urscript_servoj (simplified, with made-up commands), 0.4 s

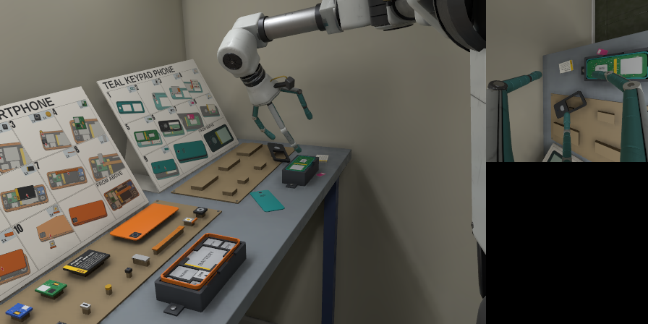R joints 43 88 -52 71 -121 97 123, 282 -802 88, -42 -43 -80, 63 50 -60, 119, tips 0 -66 200, 57 33 200, -57 33 200. Torso joints 368. Base. Camera 204 380 431, 17 -93 -33, -99 -17 -4
servoj([0.7551, 1.5440, -0.9062, 1.2399, -2.1115, 1.6844, 2.1529])
rq_move(82)
set_thumb([0.000, -0.066, 0.200])
set_index([0.057, 0.033, 0.200])
set_middle([-0.057, 0.033, 0.200])
set_torso([0.368])
set_base([0.000, 0.000, 0.0000])

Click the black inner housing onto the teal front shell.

servoj([0.8415, 1.4238, -0.8403, 0.9302, -2.1644, 1.7136, 2.1691])
rq_move(81)
set_index([0.058, 0.033, 0.200])
set_base([0.000, 0.000, -0.0001])
